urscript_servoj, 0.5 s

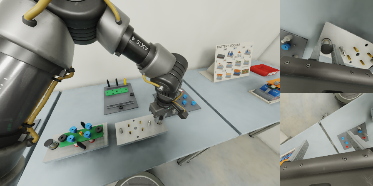R joints 3 147 12 108 -80 58 118, 340 -457 1212, 0 0 -100, 0 100 0, 110. L joints 131 -18 -118 102 -41 30 -119, 388 -92 942, 0 0 -100, -46 89 0, 29. Torso joints 651. Base. Head 1 43. Camera 133 2 1353, 73 1 -68, 2 -100 0
servoj([0.0519, 2.5576, 0.2153, 1.8811, -1.3936, 1.0062, 2.0673]) # right
rq_move(0) # right
servoj([2.2829, -0.3126, -2.0621, 1.7883, -0.7220, 0.5163, -2.0786]) # left
rq_move(189) # left
set_torso([0.651])
set_base([0.000, 0.000, 0.0000])
set_head([0.0202, 0.7507])

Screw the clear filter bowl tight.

servoj([0.0536, 2.5594, 0.2140, 1.8795, -1.3953, 1.0085, 2.0639]) # right
servoj([2.2774, -0.3088, -2.0505, 1.7910, -0.7360, 0.5101, -2.8899]) # left
rq_move(255) # left
set_head([0.0173, 0.7503])
